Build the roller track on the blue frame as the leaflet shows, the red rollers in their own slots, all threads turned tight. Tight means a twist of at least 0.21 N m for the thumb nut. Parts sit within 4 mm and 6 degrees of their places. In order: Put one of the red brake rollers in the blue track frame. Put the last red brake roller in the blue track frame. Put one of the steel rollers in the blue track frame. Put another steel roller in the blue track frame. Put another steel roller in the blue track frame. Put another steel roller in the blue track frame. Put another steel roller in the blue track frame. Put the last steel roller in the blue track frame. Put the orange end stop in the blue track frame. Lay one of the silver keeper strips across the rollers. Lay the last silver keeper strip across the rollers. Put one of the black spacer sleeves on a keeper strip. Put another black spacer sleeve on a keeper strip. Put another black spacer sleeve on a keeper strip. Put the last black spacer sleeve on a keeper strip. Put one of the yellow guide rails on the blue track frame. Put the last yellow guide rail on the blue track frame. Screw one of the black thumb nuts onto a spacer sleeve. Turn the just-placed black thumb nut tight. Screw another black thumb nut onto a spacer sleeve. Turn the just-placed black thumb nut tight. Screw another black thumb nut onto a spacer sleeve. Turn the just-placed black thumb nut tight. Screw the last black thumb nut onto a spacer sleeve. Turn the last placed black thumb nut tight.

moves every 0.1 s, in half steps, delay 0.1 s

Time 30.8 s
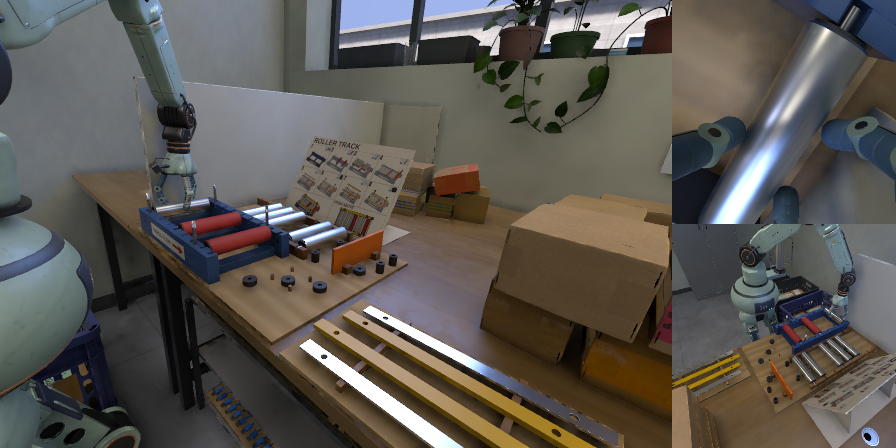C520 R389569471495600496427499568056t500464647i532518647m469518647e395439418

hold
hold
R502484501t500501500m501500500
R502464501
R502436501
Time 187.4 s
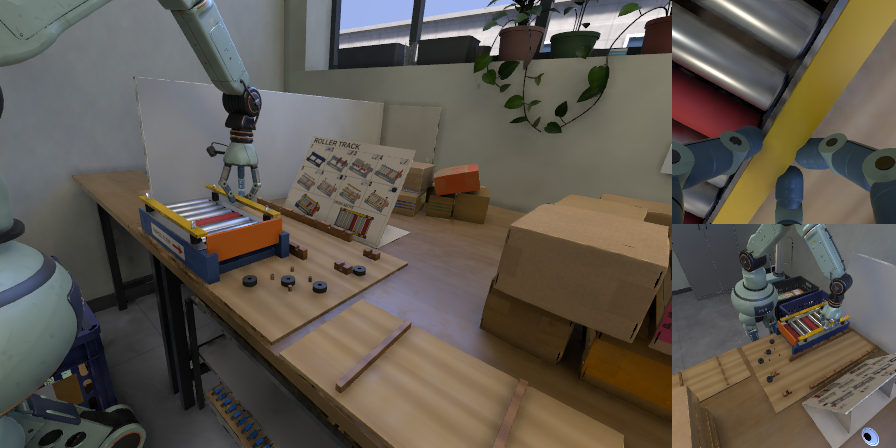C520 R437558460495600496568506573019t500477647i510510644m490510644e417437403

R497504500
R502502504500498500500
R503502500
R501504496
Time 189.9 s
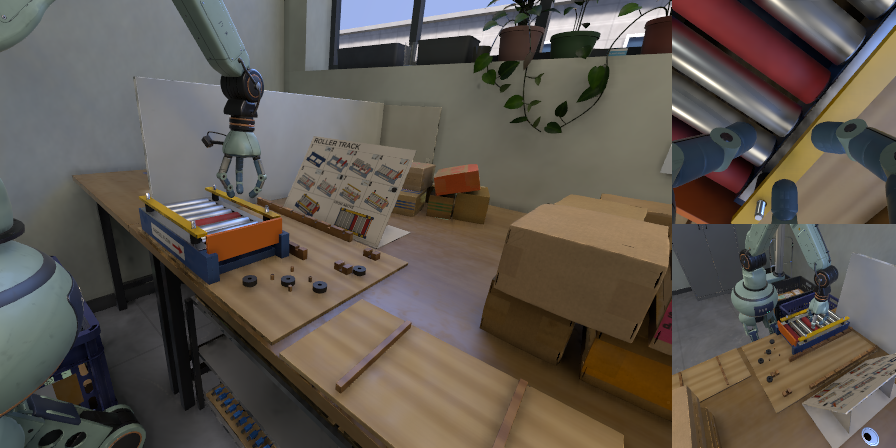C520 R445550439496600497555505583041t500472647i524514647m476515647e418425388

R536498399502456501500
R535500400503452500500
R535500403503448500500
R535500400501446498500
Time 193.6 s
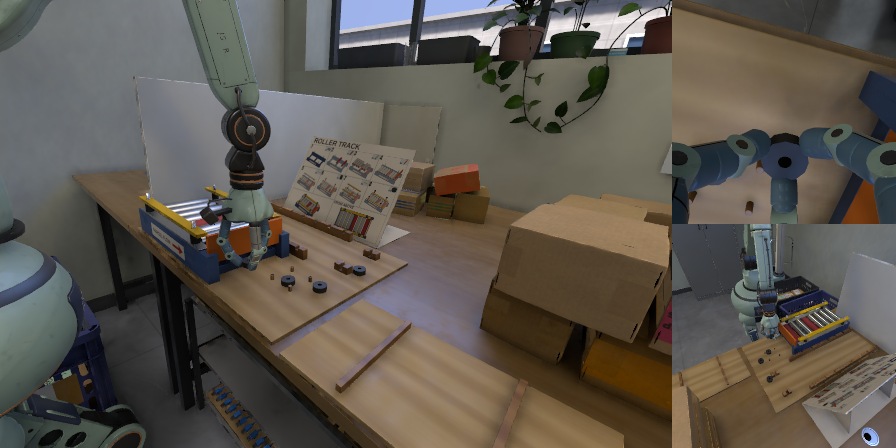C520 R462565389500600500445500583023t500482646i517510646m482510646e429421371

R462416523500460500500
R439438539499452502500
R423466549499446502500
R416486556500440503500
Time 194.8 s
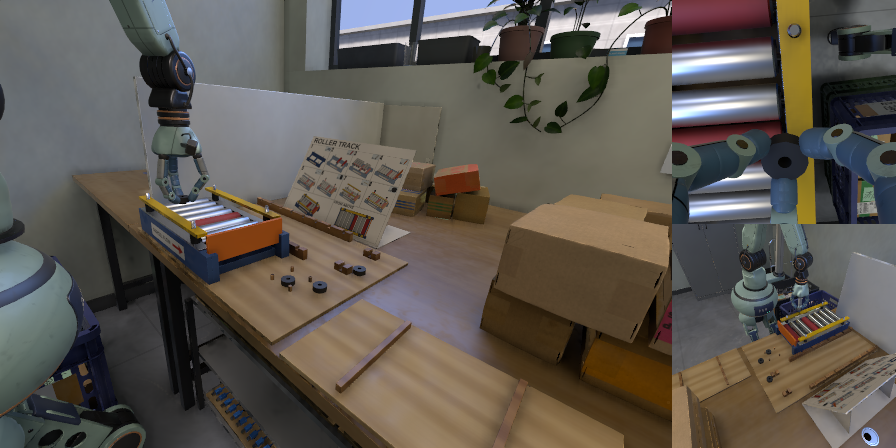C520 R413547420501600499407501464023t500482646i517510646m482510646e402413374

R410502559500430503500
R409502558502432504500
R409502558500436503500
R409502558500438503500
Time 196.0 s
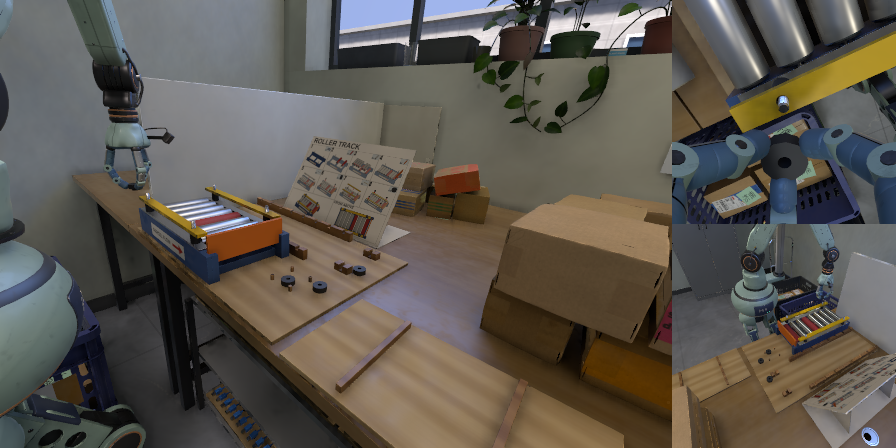C520 R374549445500600500486500401023t500482646i517510646m482510646e388420391

R502502501
R506502502500494500500
R511502506500486500500
R518502509500478500500
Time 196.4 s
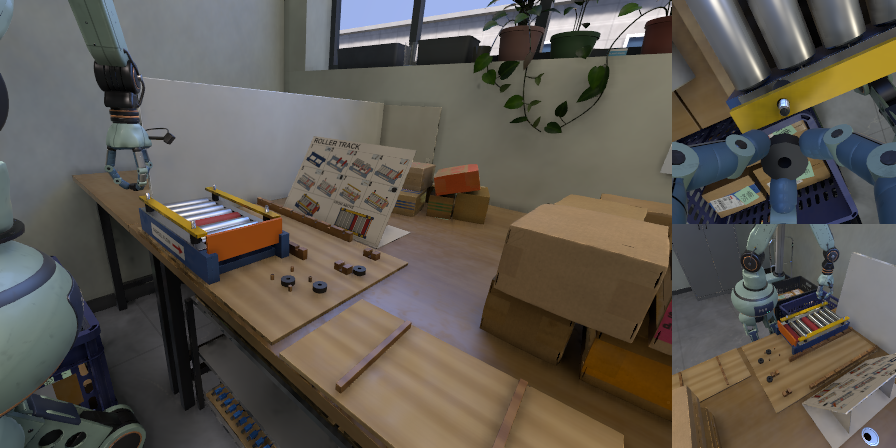C520 R375549446500600500491500400023t500482646i517510646m482510646e389421392

R524504511500474500500
R521508509500478500500
R513512505500486500500
R506512502
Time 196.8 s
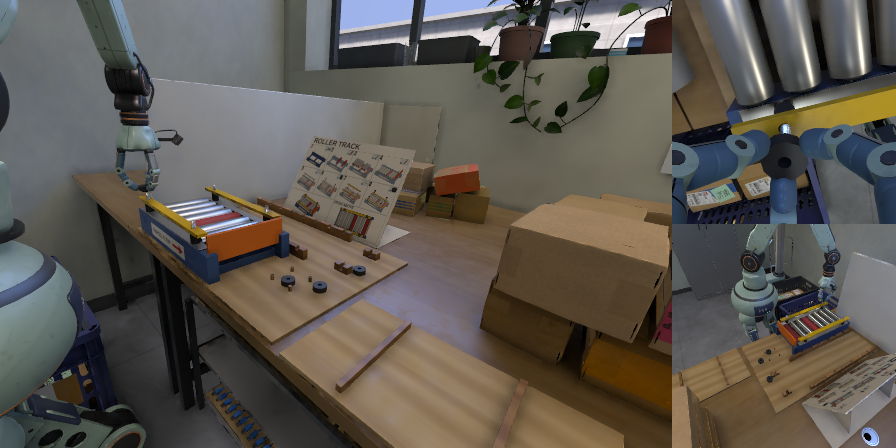C520 R379551448500600500507500400023t500482646i517510646m482510646e390422393

R500512500
R498512499
R498512499
R500508500
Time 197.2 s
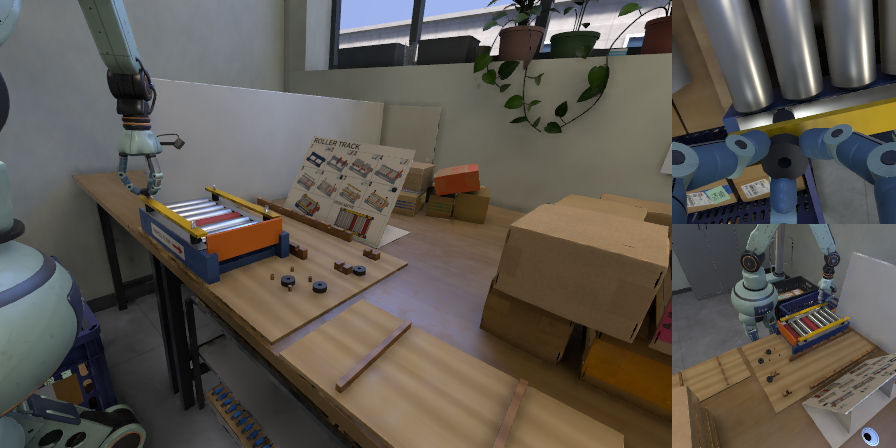C520 R379554448501600500507500400023t500482646i517510645m482510646e390423395

hold
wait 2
R498502499
R498504499
R498506499
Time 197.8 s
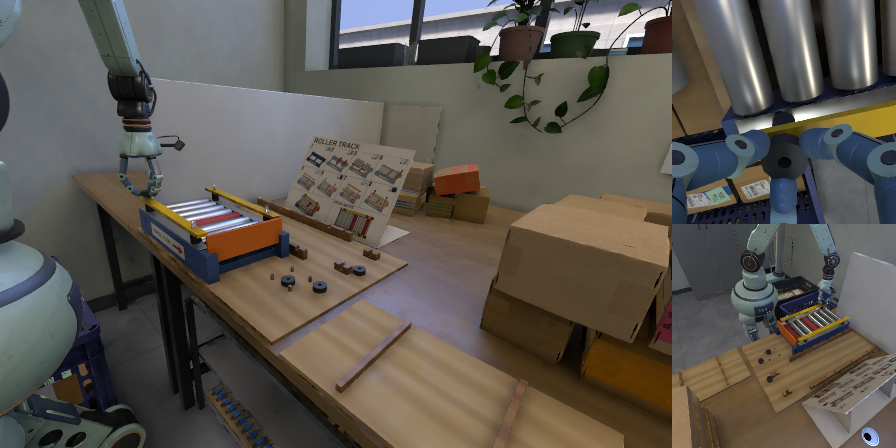C520 R380554448501600500507500400023t500481646i518509646m482510646e390424395

R498506499500506500500
R498506499500546500500
R498504499500588500500
R500504500500608500500
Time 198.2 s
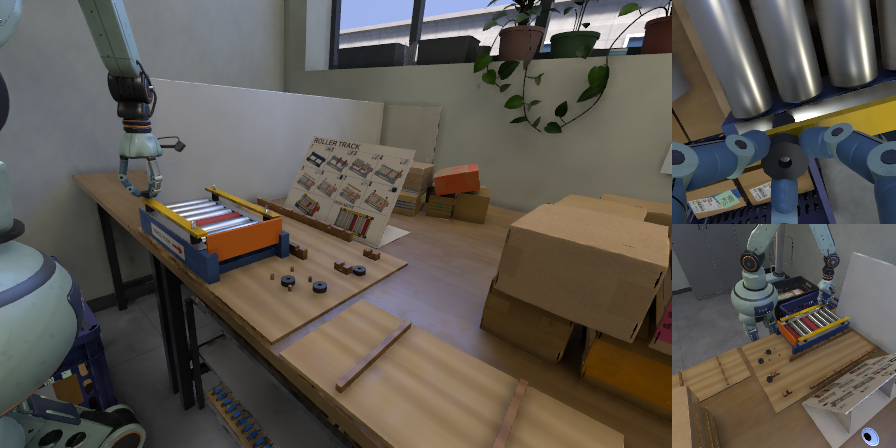C520 R380555448500600500484500401023t500482645i518509646m483510645e390424395

R500506500500612500500t500509497i486496495
R497506500500612500500
R497504500498614499500
R499504502500614497500
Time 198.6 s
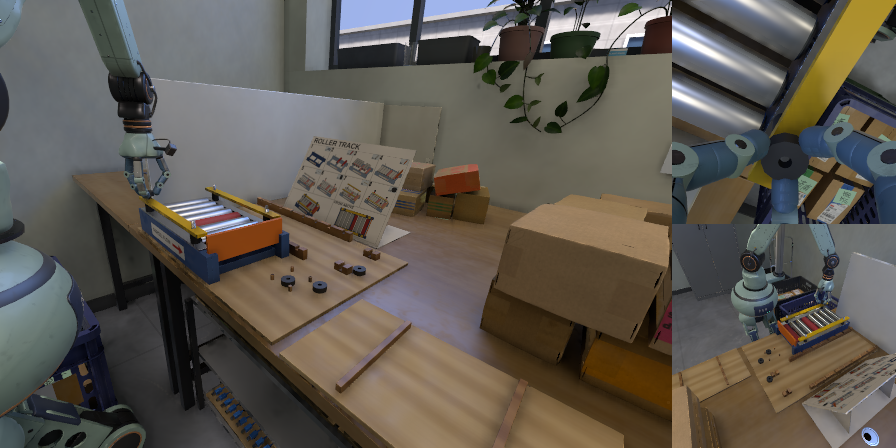C520 R380555448500600500423500437023t500481646i518509646m483510645e390424395

R499506502501612498500
R497506500500612500500
R499506502500614500500
R499506502501612498500
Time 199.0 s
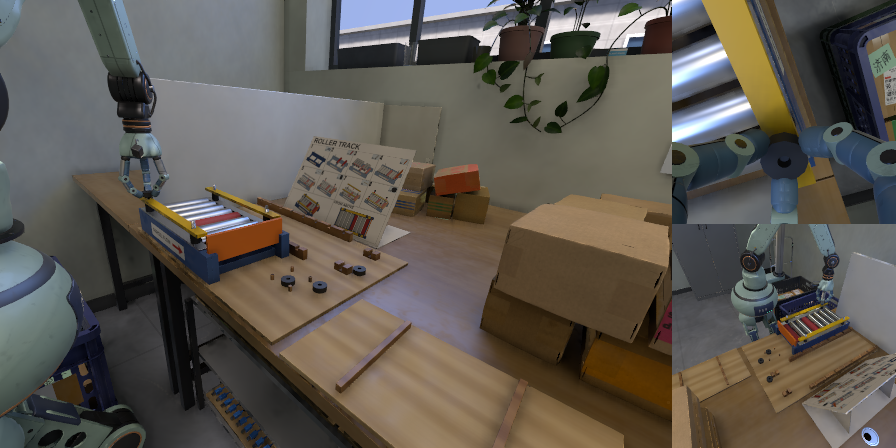C520 R380555448500600500404500526023t500481646i518509646m483510645e390424396

R499506502501612498500
R499506502500614500500i486497495m511492495
R499506502500612500500
R500506503501614498500
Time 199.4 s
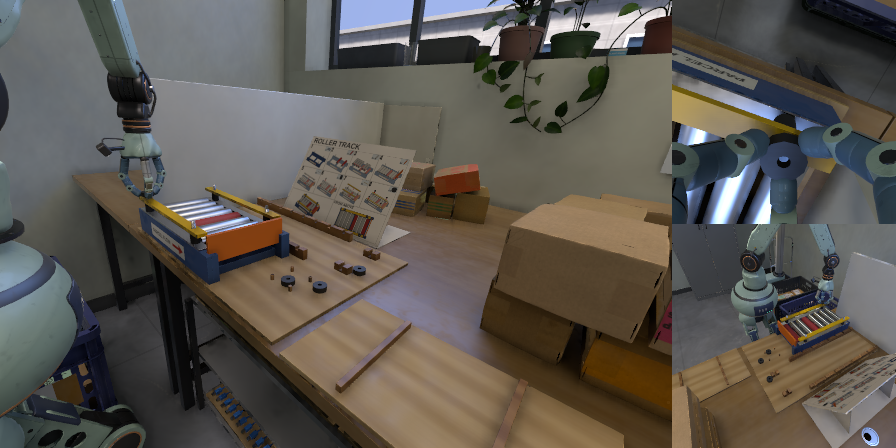C520 R379555448500600500455500589023t500481646i517509646m482509646e390424396

R500506503501614498500
R500506503501612498500
R502506501500612500500
R502506501500612500500
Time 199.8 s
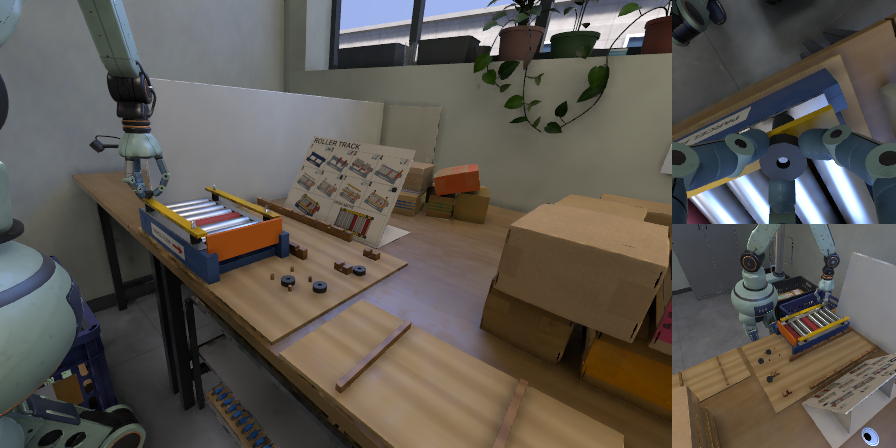C520 R379555448500600500536500593023t500481646i516510646m482509646e390424396

R502506501501614498500t500510496i489496495m514493494
R502506501501612498500
R500506500501612498500
R501506498501612498500
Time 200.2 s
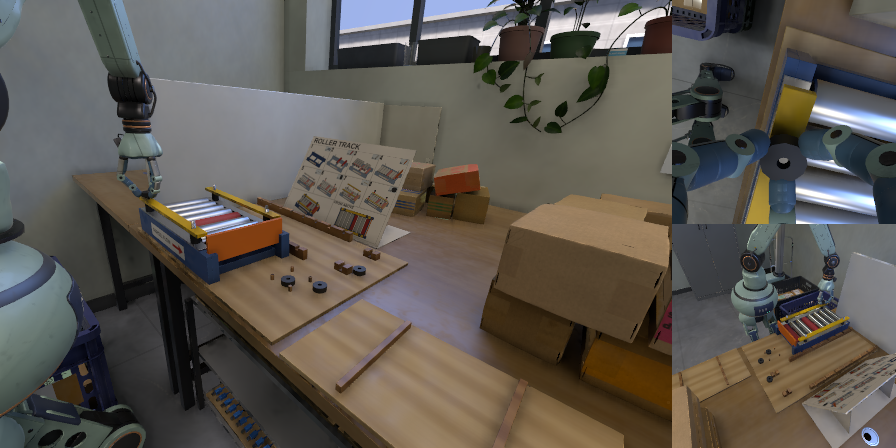C520 R379555448500600500594500535023t500481646i517510646m482510646e390424396

R501506498500612500500
R501506498500612500500
R501506498500612497500
R501506498500612497500
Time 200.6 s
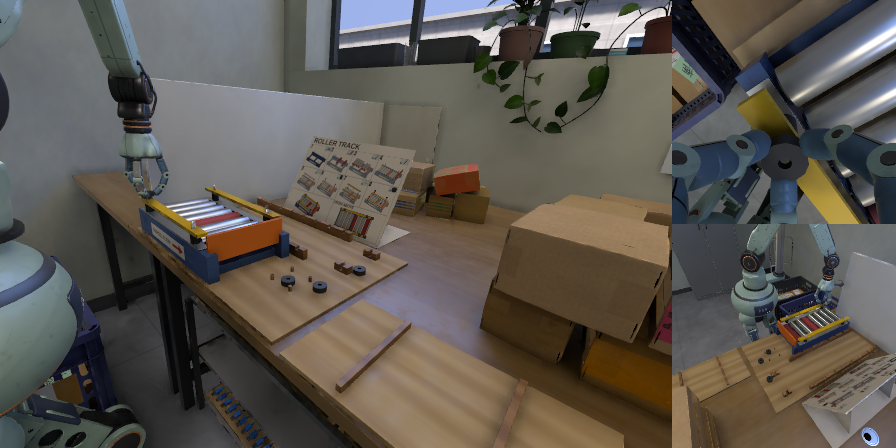C520 R379555448500600500589500454023t500482646i517510646m482510646e390424396

R501506498500606500500t500507497i491496496m510494495
R501506498500568500500t500502499i497498499m503498499
R498506499498526499500t500499500i501500500m499500500
R498506499t500497500i502502500m497501500
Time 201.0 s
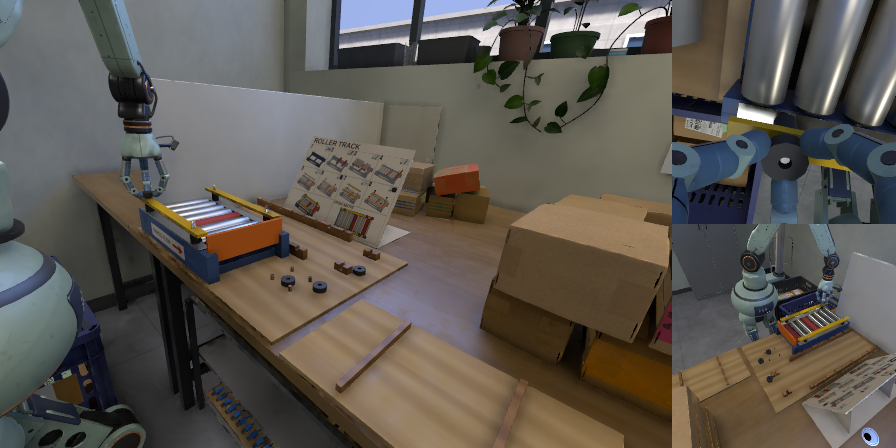C520 R380555448500600500548500412024t500482646i518510646m482511646e390424396

R500506500500502500500t500496500i503503500m496502500
hold
Rt500498500m499501500
R501500498500492500500t500497500i501500500m499500500
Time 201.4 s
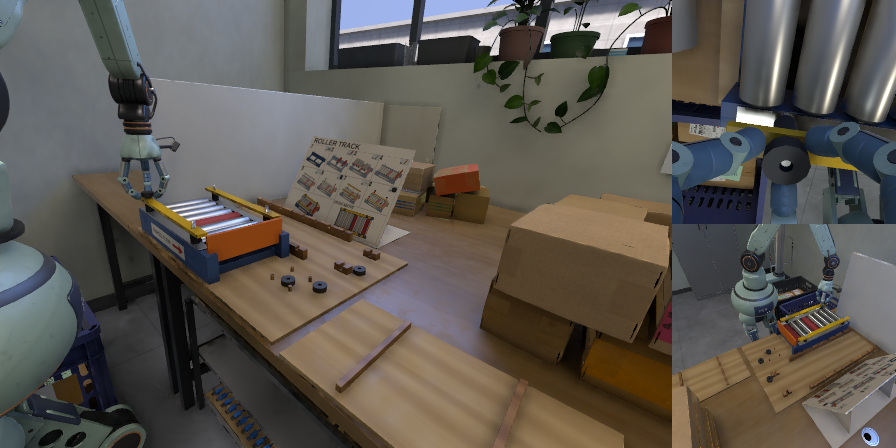C520 R379556448500600500545500411032t500477646i521513646m478512646e390424396

R500500500500450500500
R500498500499406502500
R500498500499384502500m500501500
R500500500499380502500
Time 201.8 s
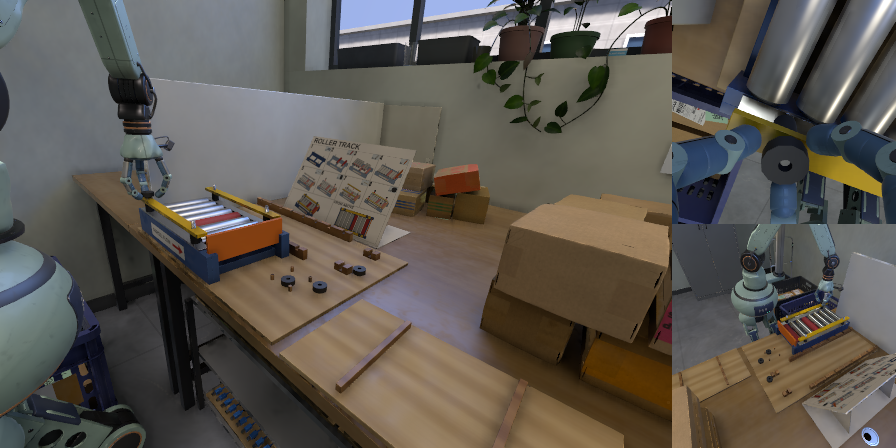C520 R379555448500600500581500441034t500475646i522512646m478512646e390424396

R500500500500380500500i501501501
R500500500500382500500
R500500500499382502500
R500500500499382502500t500499501
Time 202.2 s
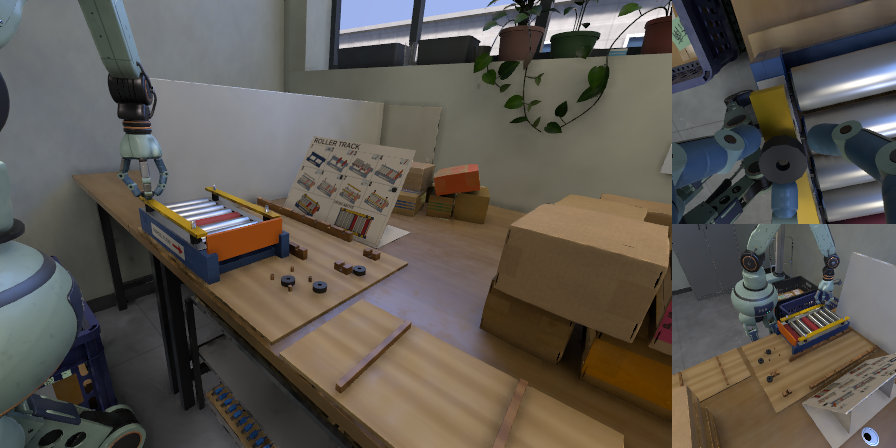C520 R379555448501600500596499527035t500475646i523513647m478513646e390424396

R500498500499380502500
R498498499499382502500
R500500500499380502500
R500500500499380502500
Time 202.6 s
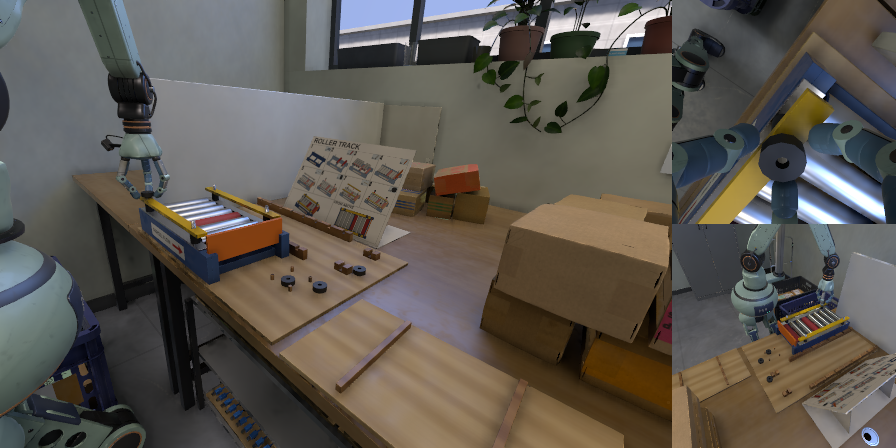C520 R379555448500600500539500592036t500474647i523513647m478513646e390424396

R500500500499380502500
R500500500499382502500
R500500500499382502500
R500500500500380500500
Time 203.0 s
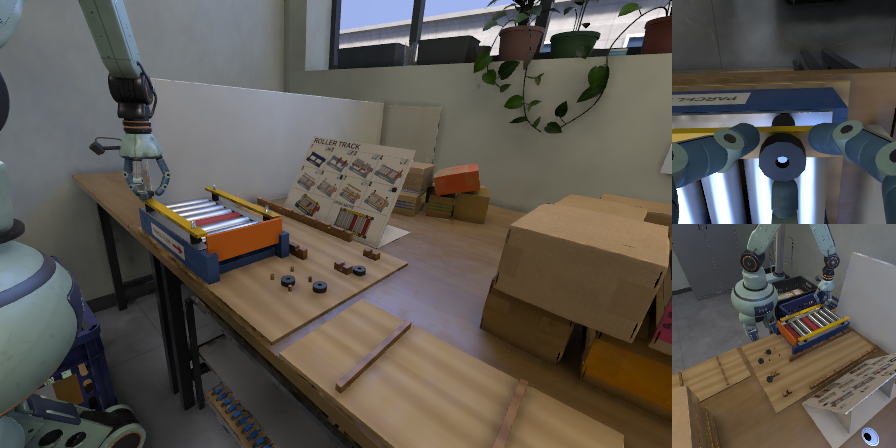C520 R379555448500600500453500588036t500474647i523513647m478513646e390424396

R500498500500380500500
R500498500499382502500
R500500500499382502500
R500500500499380502500
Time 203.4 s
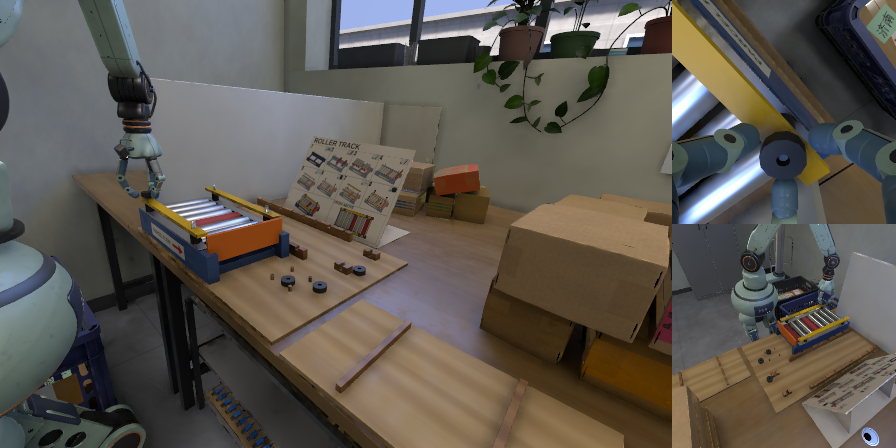C520 R379555448500600500402500518036t500474647i523513647m478513646e390424396

R500500500500380500500
R500500500502382501500
R500498500499382502500
R500498500499380502500t500506500i495497500m503498501
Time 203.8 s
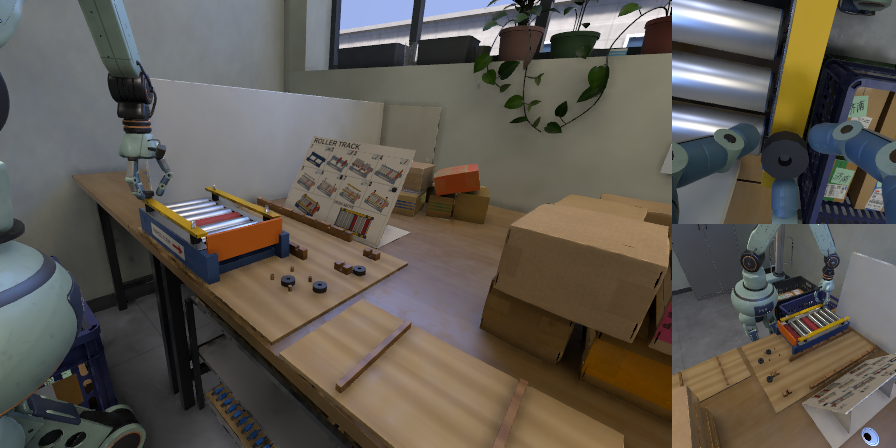C520 R379555448500600500424500434036t500474647i523513647m478513646e390424396

R500500500499380502500
R500500500500388500500t500506499i495497499m504497500
R500500500500432500500t500502499m502498499
R500500500500486500500t500505498i493496497m506496497
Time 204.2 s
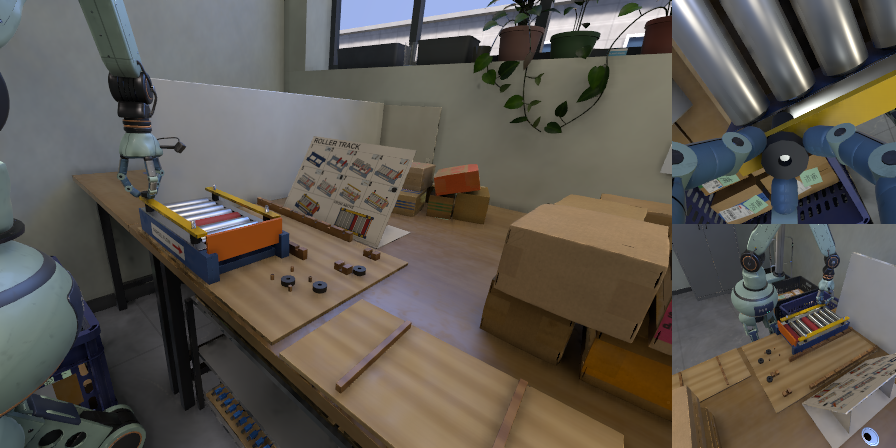C520 R379555448500600500491500400028t500479647i519511647m481512647e390424396

R500500500500548500500t500509496i489493495m510494495
R500500500500596500500t500508497i491494496m508496496
R500500500501616498500i490495495m508495496
R500498500501620498500t500509496i489495494m509494495
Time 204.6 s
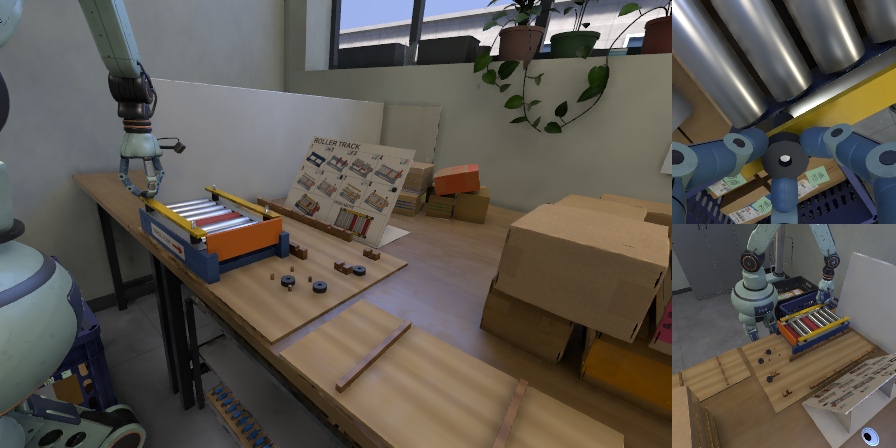C520 R379555448500600500465500406024t500480646i518510646m483510646e390424396

R498498499501618498500i487494494m510493495
R500500500501618498500t500510496
R500498500500620500500i487494494
R497498500500620500500
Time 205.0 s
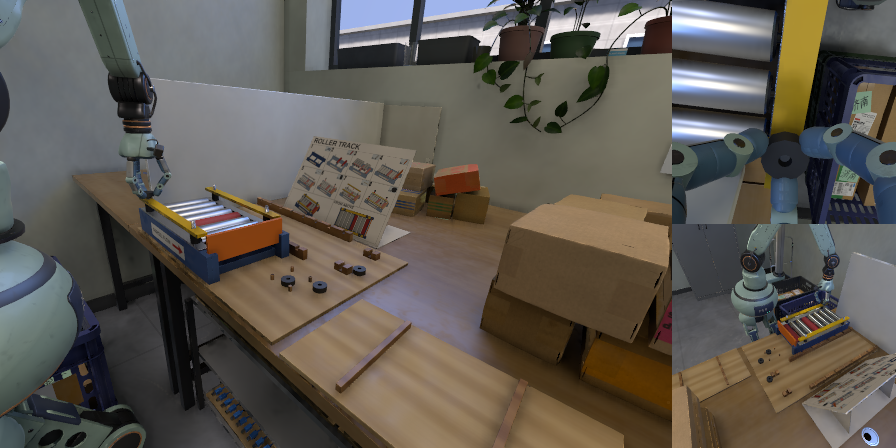C520 R380555448500600500402500479024t500480646i518509646m483510646e390424396

R499500502501618498500
R499498502501618498500
R499498502500618500500
R499500502500618500500
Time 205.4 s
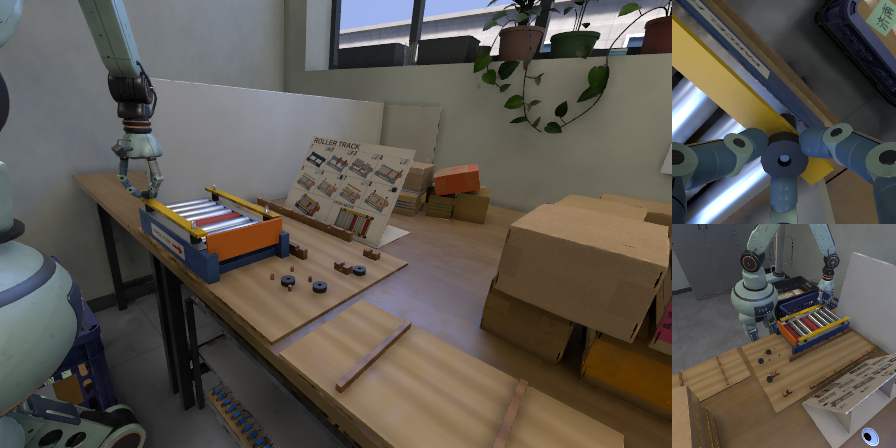C520 R379555448500600500423500564024t500480647i517509646m483509646e390424396

R499500502501618498500
R499498502501618498500
R499498502501618498500
R499500502501620498500
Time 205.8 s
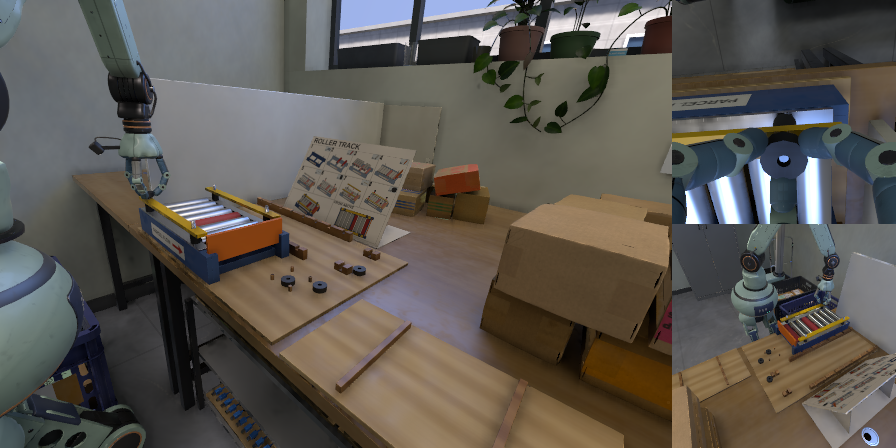C520 R379555448500600500500500600024t500480647i517509646m483509646e390424396

R499500502501620498500
R499498502501620498500
R499498502501618498500
R500500500503620500500
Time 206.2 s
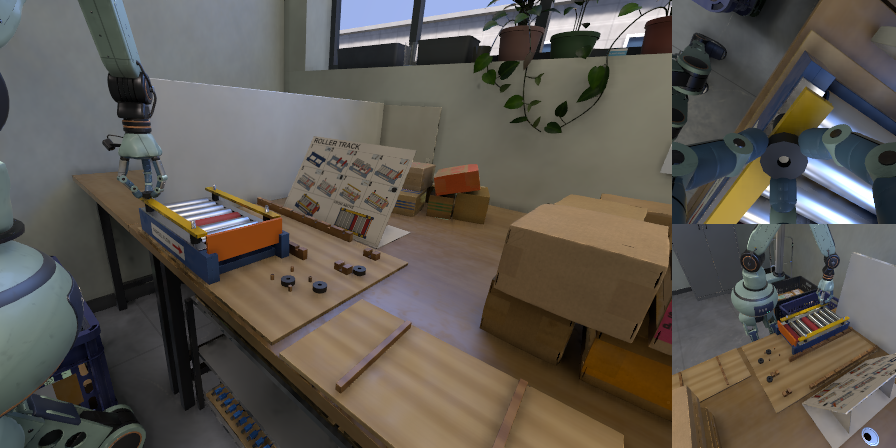C520 R379555448501600500578500562024t500480646i517509646m482510646e390424396

R502500501503620500500
R502498501500620500500
R500500500500620500500
R500500500501620498500
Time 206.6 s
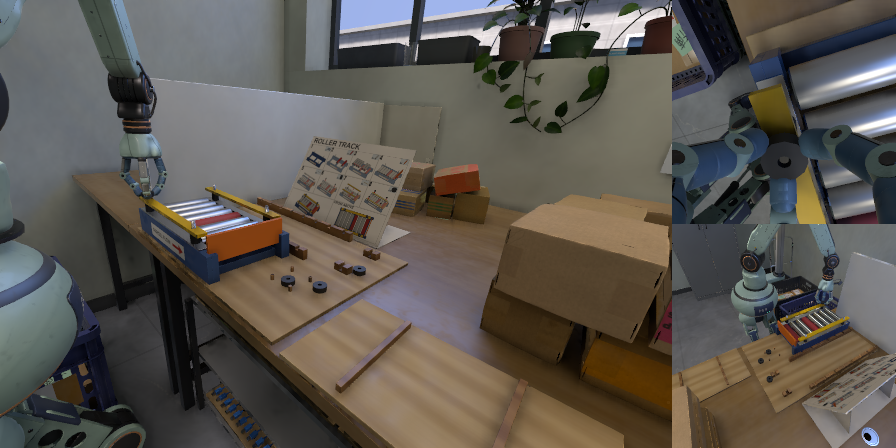C520 R379555448500600500599500489023t500480646i517510646m482510646e390424396

R500498500500618497500t500510495i489494494m511492494
R500500500498610499500t500508497i492495496m508494496
R500500500500570500500t500503499i497498499m503498499
R500498500501526498500t500499500i501500500m499501500
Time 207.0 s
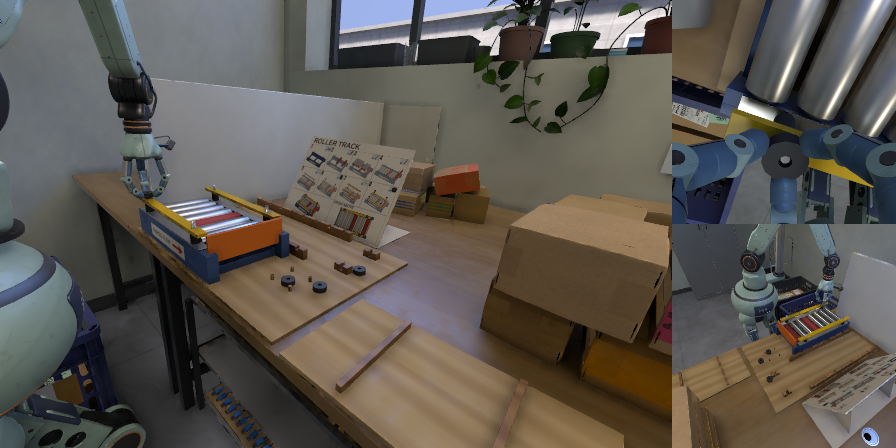C520 R379555448500600500549500413024t500480646i517510646m482510646e390424396

Rt500497500i502501500m497502500
R500500500500500500500t500495500i503502500m496502500
hold
hold
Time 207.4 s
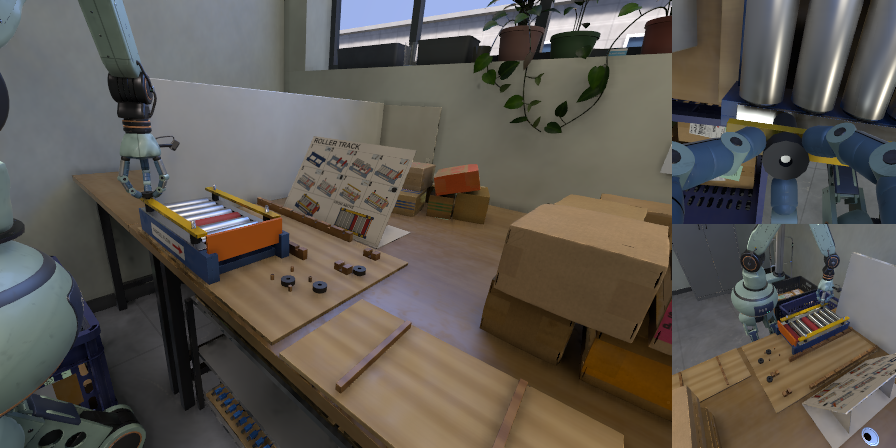C520 R379555448500600500545500411031t500476647i520511646m479512646e390424396

R500500500500450500500i501501500
R500500500499400502500i501501500
R500500500499382502500i501501500
R500500500499382502500t500499500
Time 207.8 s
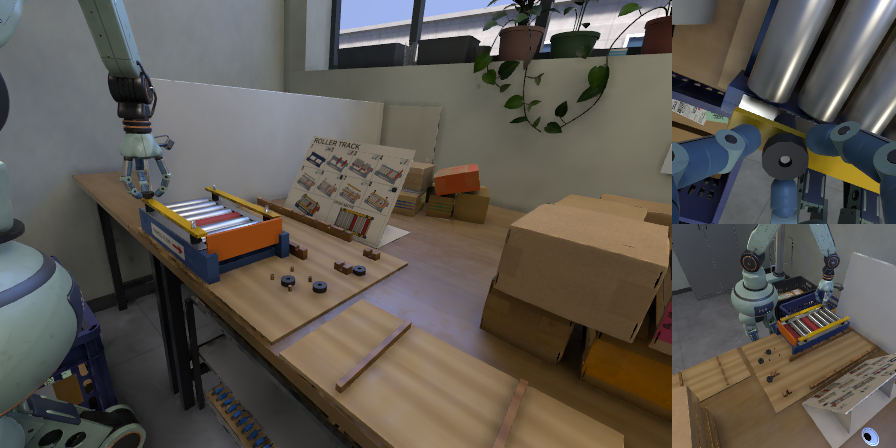C520 R379555448500600500581500441034t500475647i521513647m478513646e390424396

R500500500500380500500
R500500500502382501500
R500500500499382502500
R500500500499382502500
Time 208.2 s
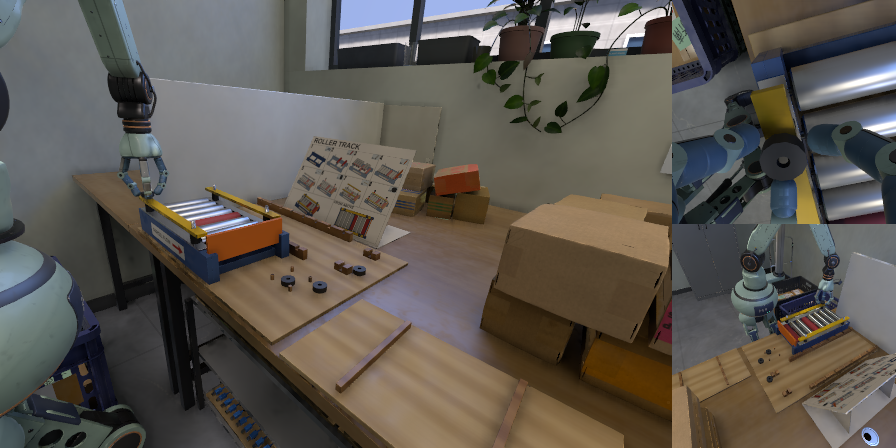C520 R379555448500600500596500526035t500474647i522513647m478513646e390424396

R500500500499380502500
R500500500499380502500
R500500500499382502500
R500500500499382502500
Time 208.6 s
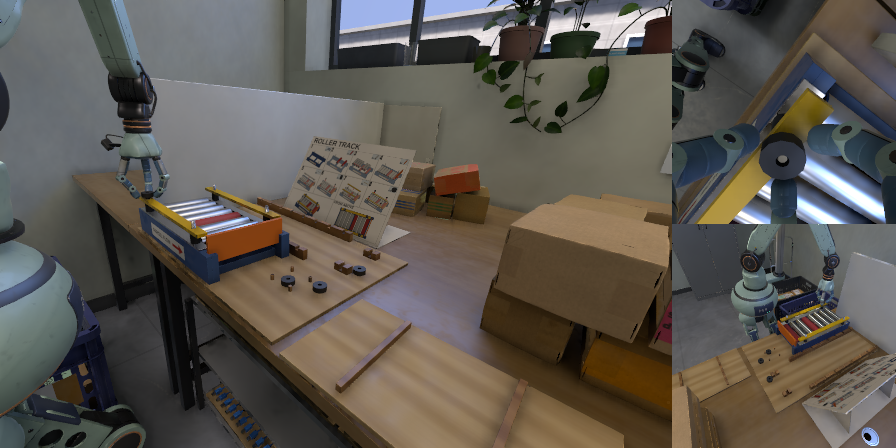C520 R379555448500600500549500587035t500474647i522513647m478513646e390424396

R500500500500380500500
R500500500500382500500
R500500500499380502500
R500500500499382502500
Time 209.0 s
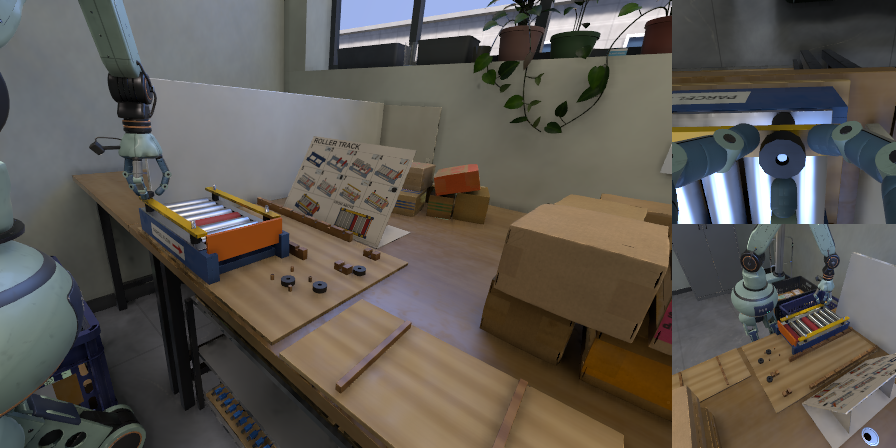C520 R379555448500600500452500588035t500474647i522513647m478513646e390424396

R500500500499382502500
R500500500499380502500
R500500500500382500500
R500500500500380500500
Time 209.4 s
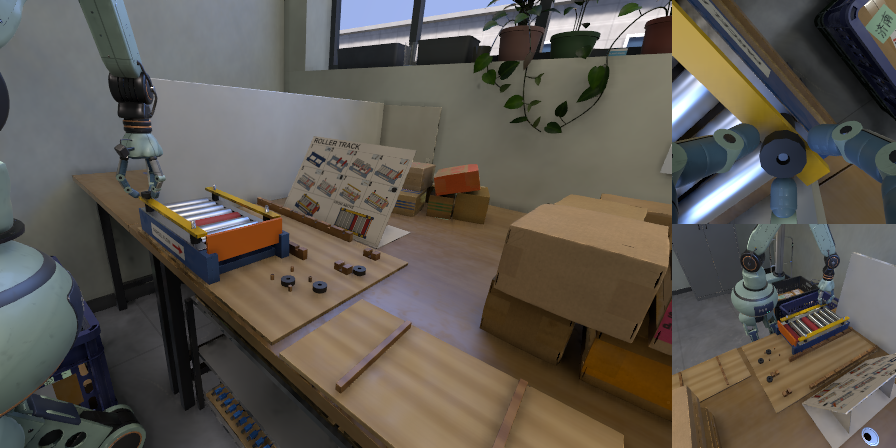C520 R379555448500600500402500518035t500474647i522513647m478513646e390424396

R500500500499380502500
R500500500499382502500
R500500500500382503500
R500500500500380503500t500505500i496497500m504498500
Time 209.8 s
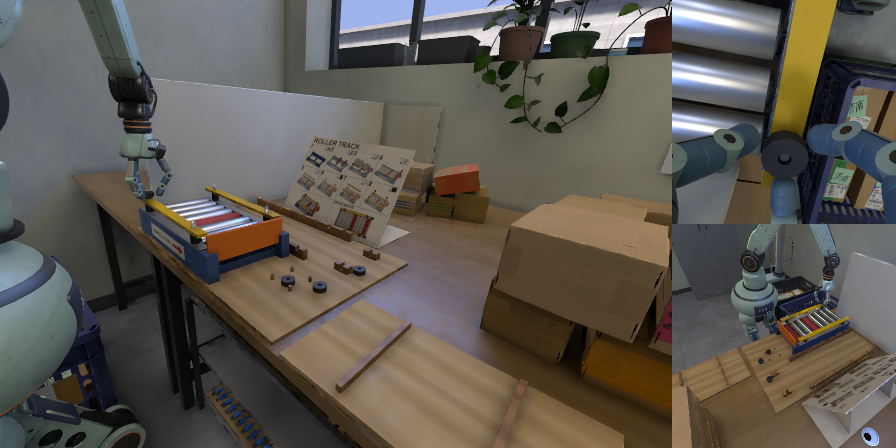C520 R379555448500600500424500435035t500474647i522513647m478513646e390424396

R500500500500380500500
R500500500500390500500t500505500i496497500m504498500
R500500500500432500500t500501499i498499499
R500500500500488500500t500504498i494496497m505497497
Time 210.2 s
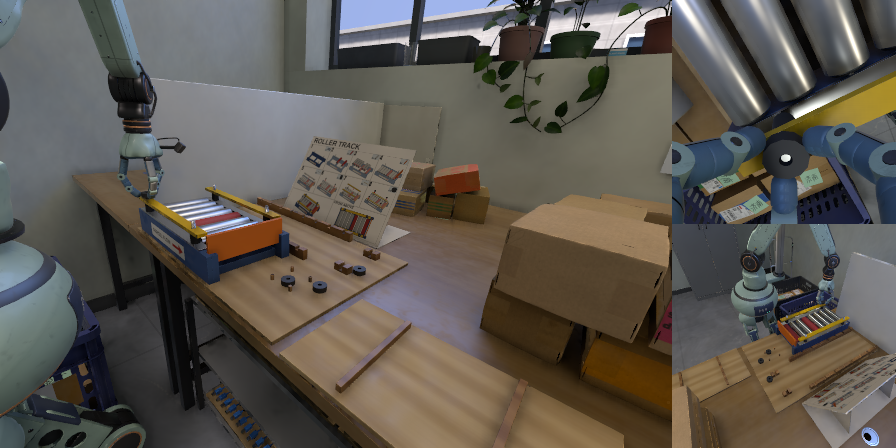C520 R379555448500600500491500400027t500479647i519511647m481511647e390424396

R500500500500548500500t500508497i489493495m511494495
R500500500500594500500t500510496i487492493m513493493
R500500500501616498500i486493493m512493494
R500500500501620498500
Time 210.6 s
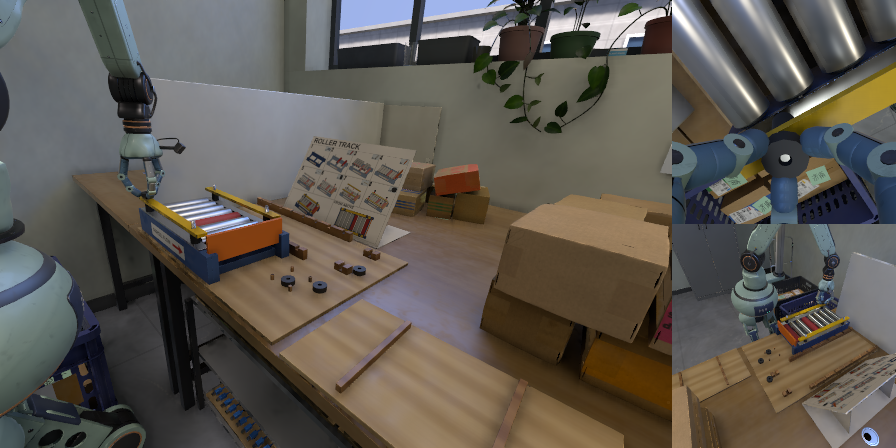C520 R379555448500600500455500411023t500481646i518510646m483510646e390424396

R500500500501618498500
R500500500500620500500i486494494m510493495
R500500500500620500500
R500500500500618500500
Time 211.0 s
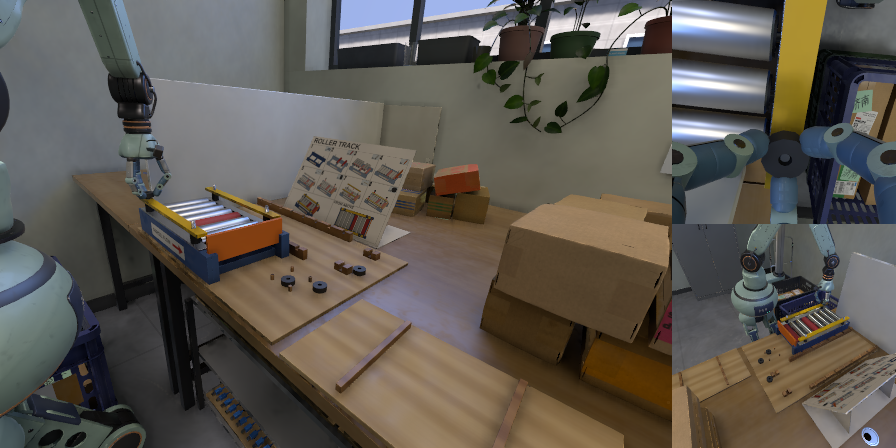C520 R379555448500600500402500480023t500481646i518510646m483509645e390424396

R498500499501618498500
R500500500500618497500
R500500500500618500500
R499500502500620500500
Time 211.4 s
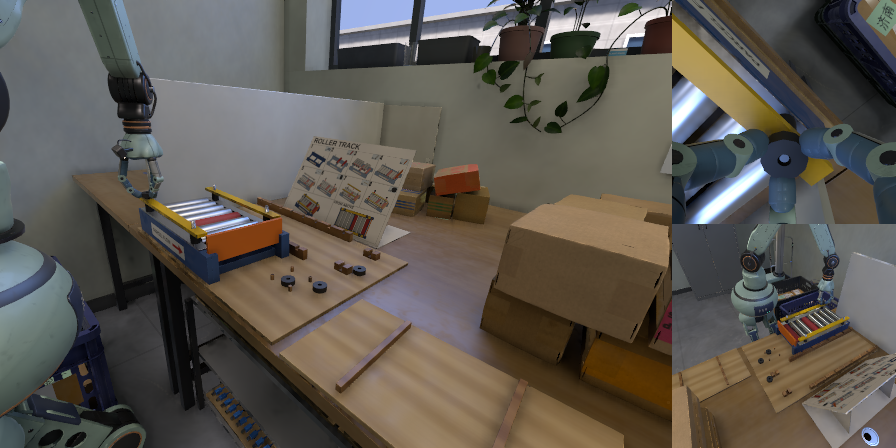C520 R380555448500600500423500564023t500480646i517510646m483509646e390424396

R499500502501618498500
R497500500501618498500
R497500500500620500500
R499500502500618500500i488495494m512496495
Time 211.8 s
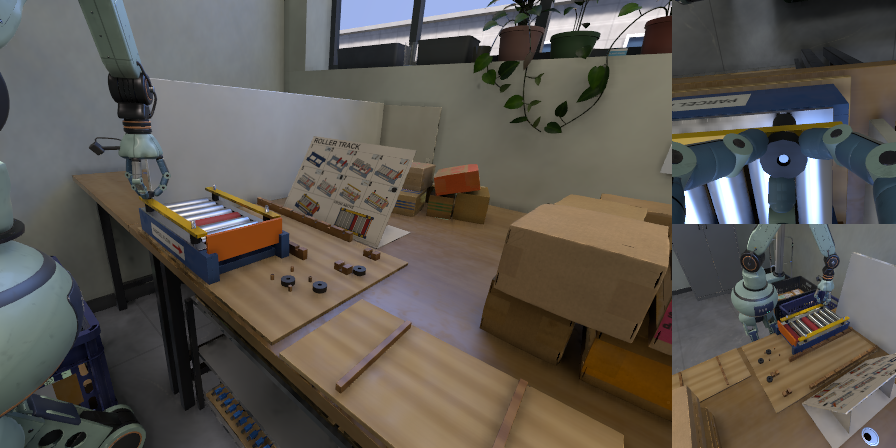C520 R379555448500600500502500600023t500480646i517510646m482508646e390424396

R499500502501618498500
R499500502501618498500
R499500502501620498500
R499500502501620498500
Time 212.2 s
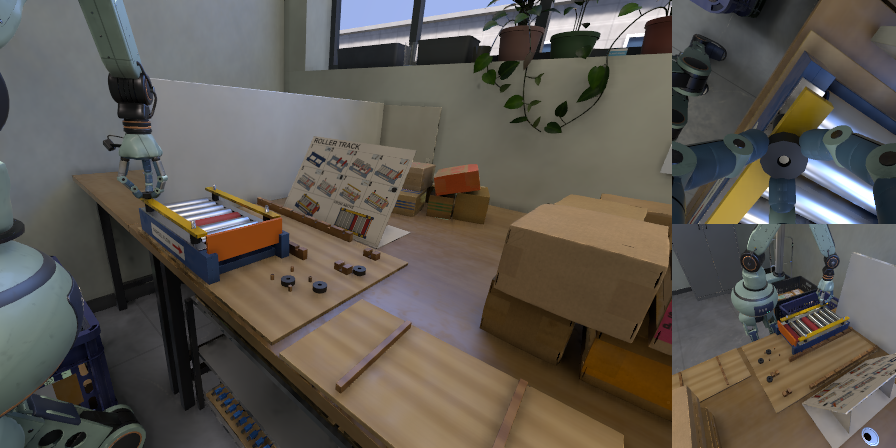C520 R379555448500600500579500562023t500481646i517510646m482509646e390424396

R499500502501618498500
R499500502501618498500
R500500503501620498500
R500500503501620498500
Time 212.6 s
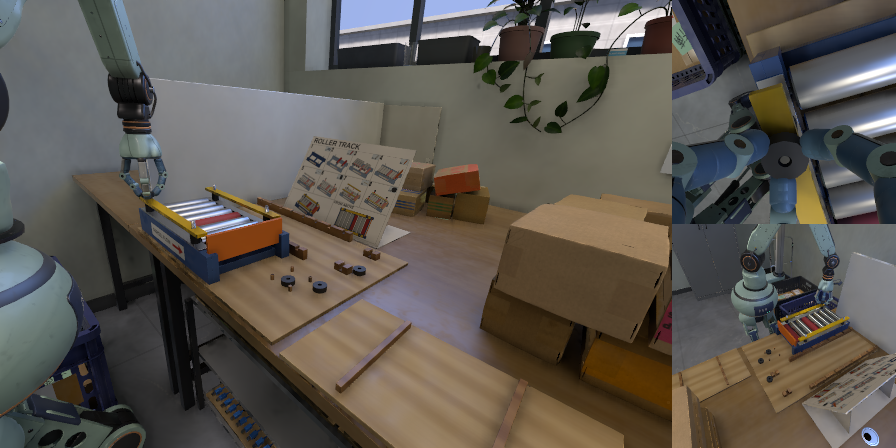C520 R379555448500600500597500477023t500481645i517511646m482510646e390424396

R502500501501618498500
R500500500501610498500t500506498i491495496m509495496
R500500500500570500500t500502499i497498499m503498499
R500500500500526500500t500499500i501500500m499500500
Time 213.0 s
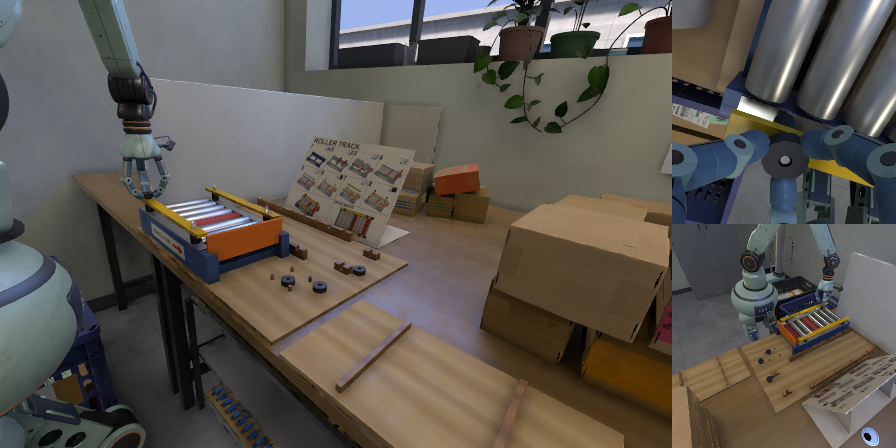C520 R379555448500600500549500413024t500481646i518511646m482510646e390424396

Rt500497500i502502500m497502500
Rt500497500i502502500m497502500
hold
Rt500498500i502501500
